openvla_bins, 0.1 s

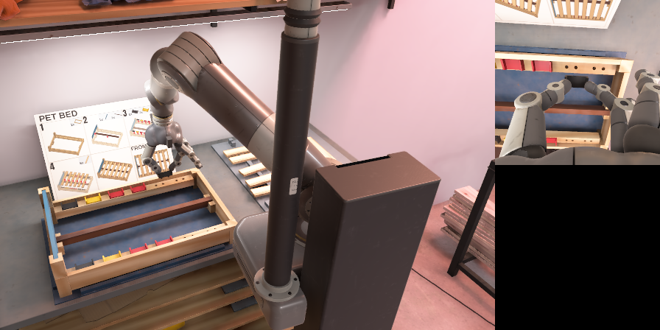R -269 5 1421, -9 78 62, 89 -21 39, 24, tips 0 -24 175, 30 107 170, 0 23 177, -30 107 170. Base. Camera 919, 3 -84 -54

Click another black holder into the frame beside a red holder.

125 131 130 128 128 128 14 128 129 128 128 127 129 128 127 128 128 127 128 128 128 128
